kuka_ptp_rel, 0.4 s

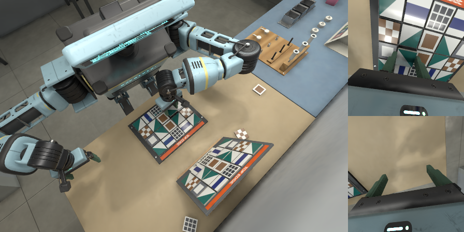R joints 132 86 -83 135 -78 101 -130, 347 -372 90, 0 0 -100, -1 -100 0, 105. L joints 131 23 -89 135 96 -88 119, 313 58 45, 1 0 -100, 12 -99 0, 47. Torso joints 308. Base. Camera 664 -106 774, -39 19 -90, 56 83 -7

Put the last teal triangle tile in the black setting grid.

L: PTP_REL {A1 -1.25, A2 0.10, A3 -1.42, A4 0.27, A5 -2.17, A6 0.54, A7 0.12}
L: GRIP(39.1)
